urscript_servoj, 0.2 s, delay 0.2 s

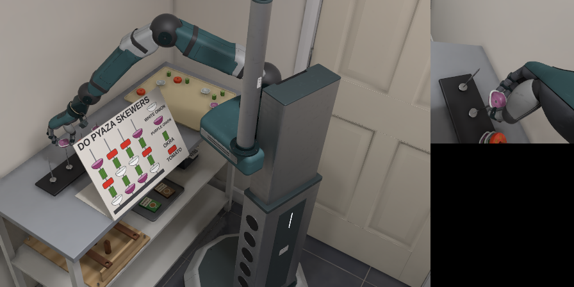R joints -49 57 83 3 0, 489 521 149, 0 0 -100, 65 76 0, 32, tips 15 21 124, 21 68 126, 4 68 125. Torso joints 767. Base. Camera -851 987 1345, 56 -50 -66, -63 -78 5
servoj([-0.8588, 0.9910, 1.4525, 0.0511, 0.0014])
rq_move(170)
set_thumb([0.015, 0.021, 0.124])
set_index([0.021, 0.068, 0.126])
set_middle([0.004, 0.068, 0.125])
set_torso([0.767])
set_base([0.000, 0.000, 0.0000])

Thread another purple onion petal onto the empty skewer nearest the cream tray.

servoj([-0.8583, 1.0997, 1.2861, 0.2350, 0.0011])
rq_move(208)
set_thumb([0.015, 0.030, 0.122])
set_index([0.021, 0.060, 0.124])
set_middle([0.004, 0.066, 0.125])
set_base([0.000, 0.000, -0.0002])
